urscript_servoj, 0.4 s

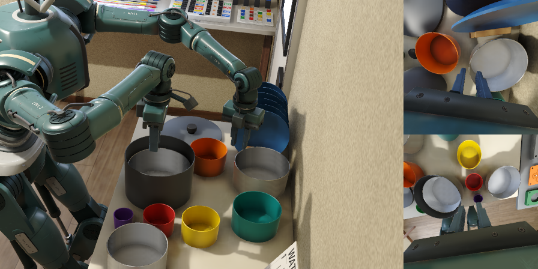R joints 109 52 -94 120 -74 94 -112, 374 -190 268, 0 0 -100, 0 -100 0, 26. L joints 92 6 -106 50 -78 79 -68, 592 53 128, 0 0 -100, 94 -35 1, 24. Torso joints 410. Base. Camera 518 -1336 1081, -2 83 -56, 99 8 8
servoj([1.9006, 0.9046, -1.6394, 2.0960, -1.2984, 1.6365, -1.9477]) # right
rq_move(194) # right
servoj([1.5994, 0.0978, -1.8482, 0.8670, -1.3690, 1.3758, -1.1782]) # left
rq_move(200) # left
set_torso([0.410])
set_base([0.000, 0.000, 0.0000])

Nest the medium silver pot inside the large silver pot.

servoj([1.5570, 0.0829, -1.8624, 0.8341, -1.3827, 1.3396, -1.1064]) # left
